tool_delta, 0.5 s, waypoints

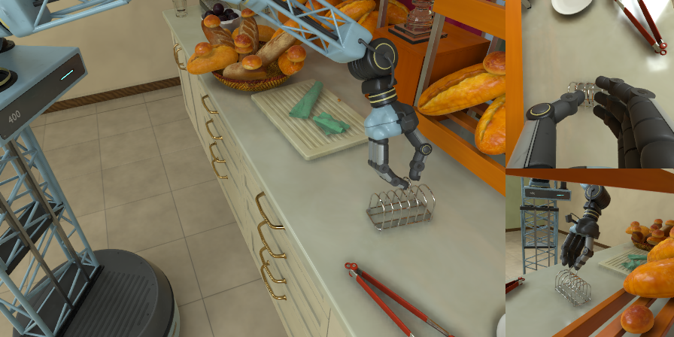R 323 610 696, 29 85 -43, -96 24 -17, 16, tips 0 -21 176, 30 18 178, 0 18 178, -30 18 178. Camera 744, -4 63 77, 100 6 0

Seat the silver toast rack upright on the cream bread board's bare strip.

R499499510500500500497t500504500i500499501m500498500r500499501
